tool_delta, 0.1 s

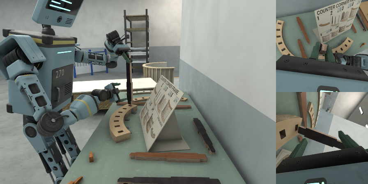R -117 322 1149, 53 15 83, -38 -84 39, 100. L -57 121 1179, 53 75 -40, -59 0 -81, 18. Base. Camera 471, -1 27 96, 100 2 0

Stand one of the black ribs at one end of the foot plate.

R500500500 L497500501500500500483 B500500500
